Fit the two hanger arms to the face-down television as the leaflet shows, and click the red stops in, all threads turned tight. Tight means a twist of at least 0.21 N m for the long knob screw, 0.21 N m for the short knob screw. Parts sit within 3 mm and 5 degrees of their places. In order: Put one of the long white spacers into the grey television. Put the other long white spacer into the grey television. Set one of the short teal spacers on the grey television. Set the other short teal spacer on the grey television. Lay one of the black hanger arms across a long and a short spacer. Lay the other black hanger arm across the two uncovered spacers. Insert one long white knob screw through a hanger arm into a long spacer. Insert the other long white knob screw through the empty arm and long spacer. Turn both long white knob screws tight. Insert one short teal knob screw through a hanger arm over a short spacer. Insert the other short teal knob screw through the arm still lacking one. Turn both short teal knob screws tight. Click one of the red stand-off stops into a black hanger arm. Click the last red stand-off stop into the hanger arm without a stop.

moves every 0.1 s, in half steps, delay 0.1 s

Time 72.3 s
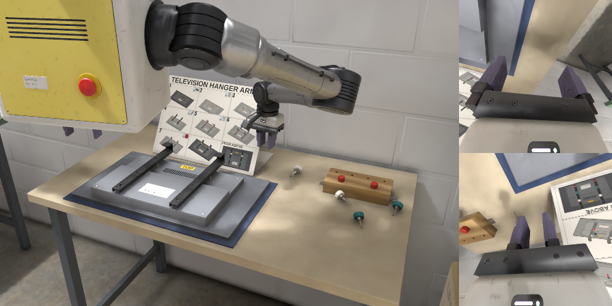C527 R534654562500600500416500555026e563582491 L376648573500600500403500523094e308563549

R596534507500504500500
R572564506
R546582504500502500500
R522576502
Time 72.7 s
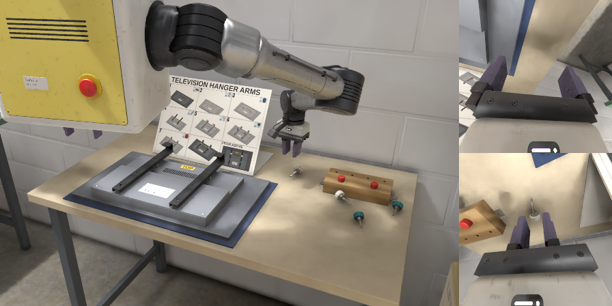C527 R550666564499600500418500557026e562585491 L376648573500600500403500523094e308563549

R508556501
R500528500
R500508500
hold
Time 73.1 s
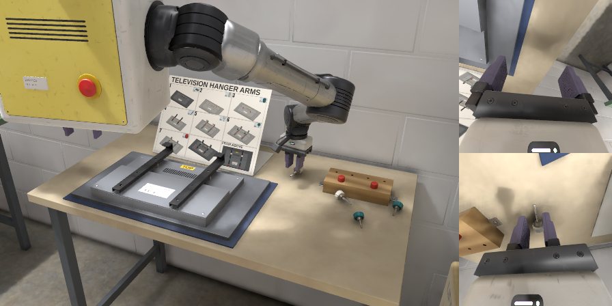C527 R552674563500600500418500557026e559589492 L376648573500600500403500523094e308563549

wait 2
R498500500
R498500500
R496500500
hold
